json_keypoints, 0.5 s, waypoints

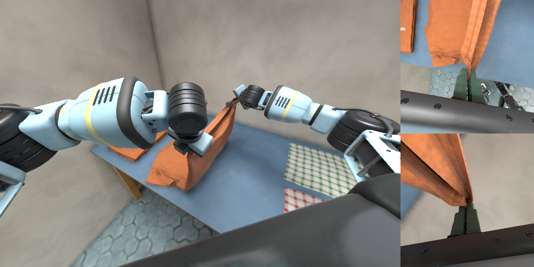R 702 -393 1130, 86 -22 -45, 50 48 72, 2. L 383 -63 1137, 38 -6 -93, -70 -67 -25, 4. Base. Head -14 40. Camera 91 -21 1453, 74 -19 -64, -25 -97 0
{"right": {"points": [598.4, -365.7, 1184.4, 696.5, -397.8, 1122.3, 707.6, -387.4, 1138.2]}, "left": {"points": [337.9, -56.4, 1248.4, 374.6, -71.1, 1134.4, 391.4, -55.1, 1140.3]}, "base": [0.0, 0.0, 0.000], "head": [-0.249, 0.700]}

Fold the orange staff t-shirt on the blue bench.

{"right": {"points": [565.5, -401.1, 1120.8, 661.4, -432.5, 1055.3, 672.0, -422.6, 1069.0]}, "left": {"points": [306.1, -97.7, 1182.4, 337.8, -106.4, 1066.2, 356.6, -88.4, 1073.1]}}
